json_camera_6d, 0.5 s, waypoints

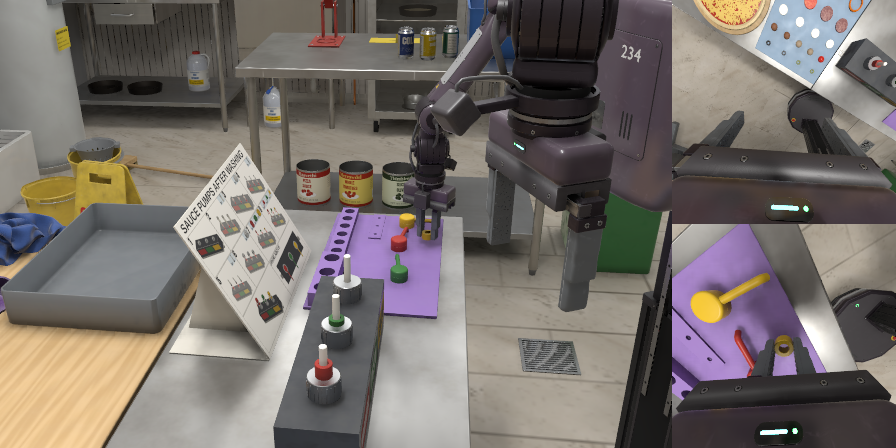R 213 19 1694, 2 90 44, 83 23 -50, 25. L 169 31 624, 2 90 44, -29 -41 86, 110. Base. Camera 1601, -2 -90 -44
{"right": {"position": [0.213, 0.019, 1.694], "rotation": [0.554, -0.372, 0.745, 0.833, 0.230, -0.504], "gripper": 0.025}, "left": {"position": [0.169, 0.031, 0.624], "rotation": [-0.956, 0.146, -0.255, -0.293, -0.413, 0.862], "gripper": 0.110}, "base": [0.000, 0.000, 0.000]}

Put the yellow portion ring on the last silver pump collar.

{"right": {"position": [0.137, 0.008, 1.514], "rotation": [0.553, -0.372, 0.746, 0.833, 0.229, -0.503], "gripper": 0.019}, "left": {"position": [0.170, 0.032, 0.624], "rotation": [-0.956, 0.147, -0.255, -0.293, -0.414, 0.861], "gripper": 0.110}, "base": [0.000, 0.000, 0.000]}
